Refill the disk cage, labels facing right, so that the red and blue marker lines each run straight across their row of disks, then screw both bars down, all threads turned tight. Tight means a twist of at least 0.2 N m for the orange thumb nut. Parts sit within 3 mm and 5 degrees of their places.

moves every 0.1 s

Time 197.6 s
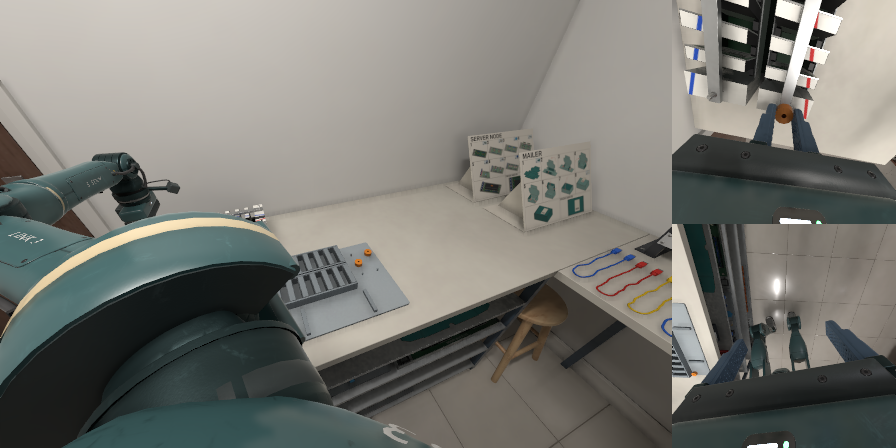C537 R592557257501600500560500420110e612515185 L375602370500600500528500404023e396539298 E554536

L500500500500554500500
L500500500500553500500
L500500500500554500500
L500500500500554500500e499503500
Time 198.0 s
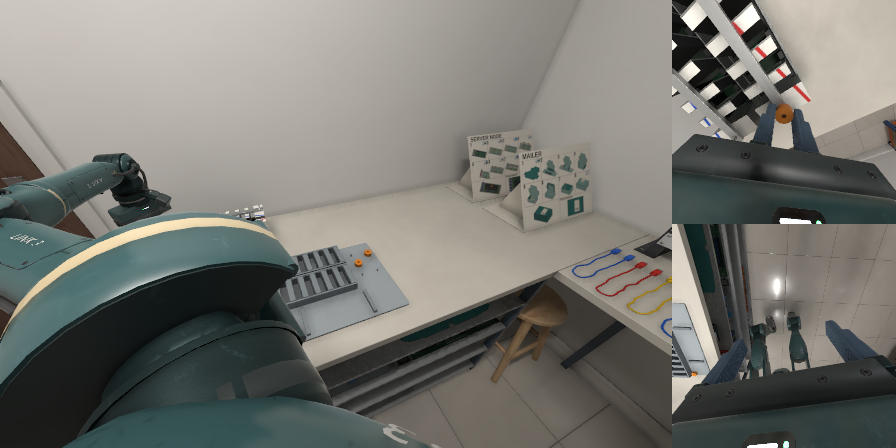C537 R592557257501600500560500420110e612515185 L375602370500600500450500413023e396540298 E554536

L500500500500542500500
L500500500500520500500
L500500500500505500510
L500500500500500500508
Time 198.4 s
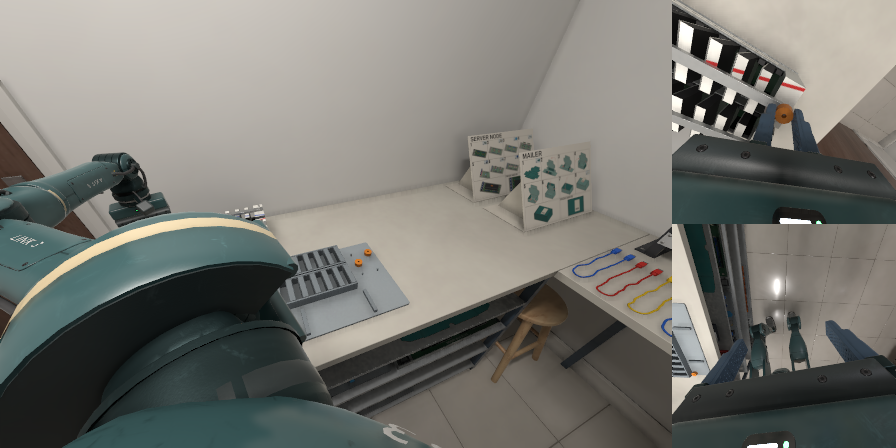C537 R592557257501600500560500420110e612515185 L375602370500600500421500438028e396540298 E554536

hold
hold
L500500500500488500500
L500500500500467500500
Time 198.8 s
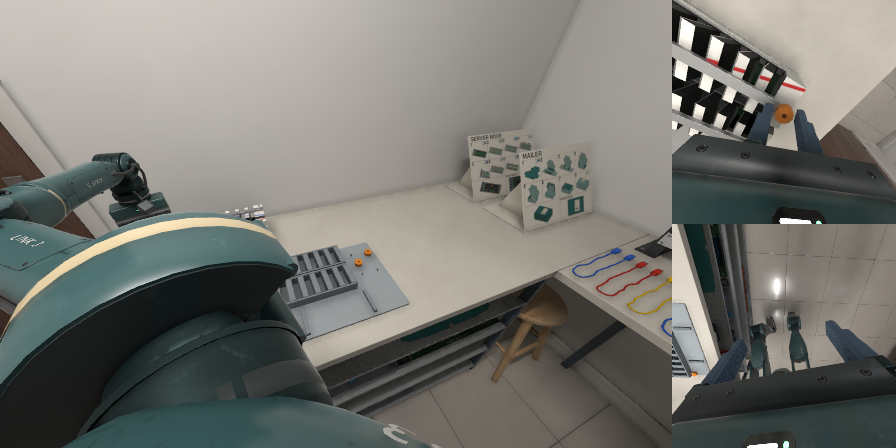C537 R592557257501600500560500420110e612515185 L375602370500600500423500436031e396540298 E554536

L500500500500451500500e499501500
L500500500500447500500
L500500500500447500500
L500500500500446500500
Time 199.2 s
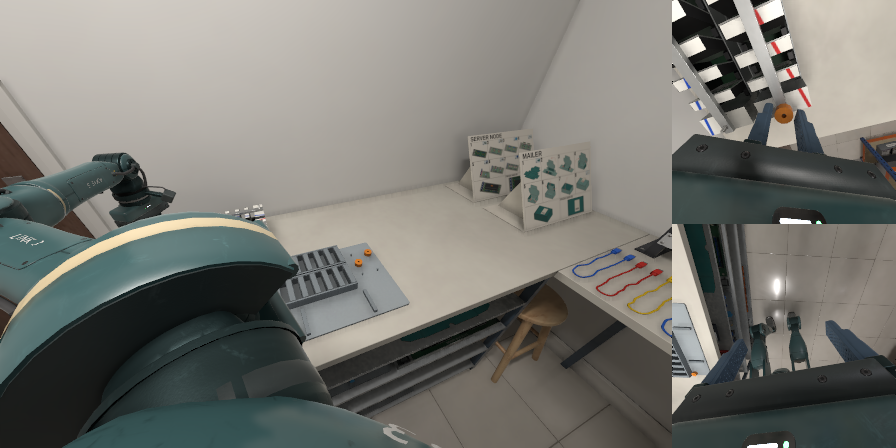C537 R592557257501600500560500420110e612515185 L375602370500600500492500400031e396540298 E554536

L500500500500446500500e500500499
L500500500500446500500
L500500500500446500500
L500500500500447500500e500498500
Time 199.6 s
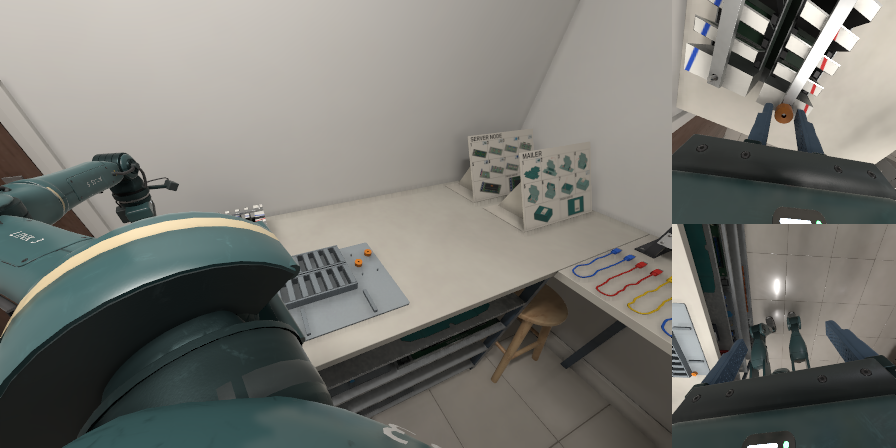C537 R592557257501600500560500420110e612515185 L375602370500600500559500420031e396539298 E554536

L500500500500447500500
L500500500500447500500e500500499
L500500500500447500500
L500500500500446500500
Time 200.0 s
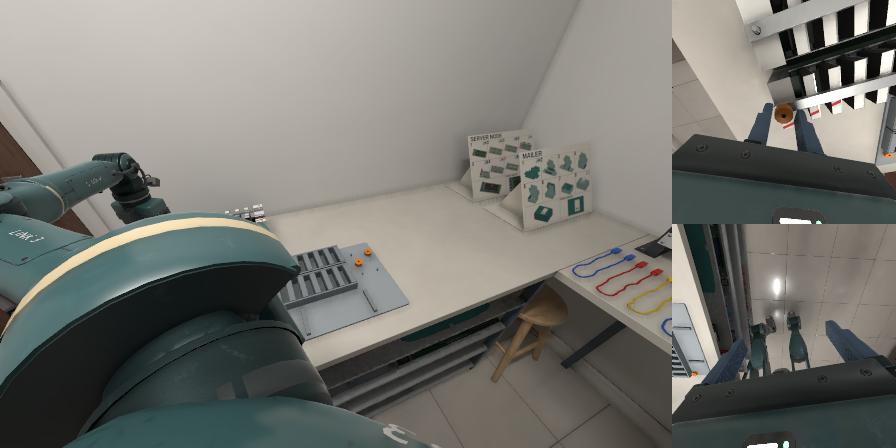C537 R592557257501600500560500420110e612514185 L375602370500600500600500496031e396538298 E554536

L500500500500446500500e500497500
L500500500500446500500
L500500500500446500500e500498500
L500500500500446500500
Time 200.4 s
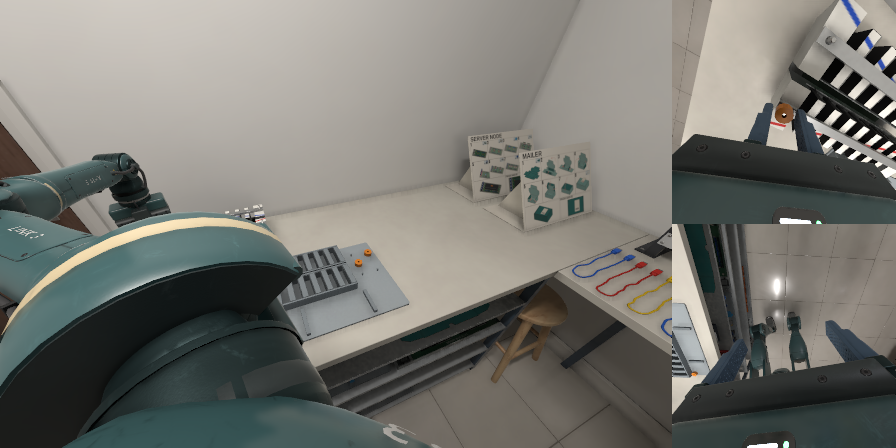C537 R592557257501600500560500420110e612515185 L375602370500600500578500562031e396537298 E554536

L500500500500447500500e500498501
L500500500499447500500
L500500500499447500500e501498501
L500500500500446500500
